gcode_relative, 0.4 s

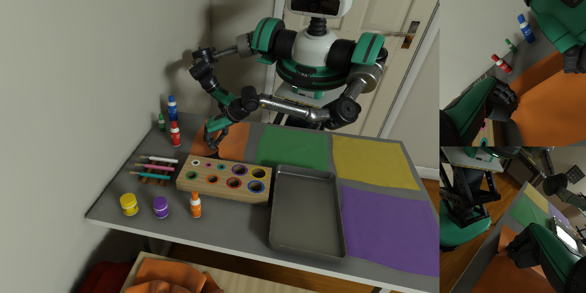R 427 -190 45, -1 0 -100, -36 93 0, 0, tips 14 43 122, 22 51 126, 2 49 125, -12 47 121, -27 49 109. L 595 -129 45, -1 0 -100, -35 94 1, 0, tips 17 -47 121, 21 -61 125, 4 -56 126, -12 -53 122, -28 -55 109. Base. Camera 1236 302 630, -66 -43 -61, -55 83 1

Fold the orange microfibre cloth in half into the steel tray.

T1 G91 G1 X0.3 Y0.3 Z5.1 A-0.4 B-0.3 C0.0 S0.0
T1 M100 (thumb) -0.2 1.0 0.0
T2 G91 G1 X0.2 Y0.2 Z6.5 A0.4 B0.3 C0.0 S0.0
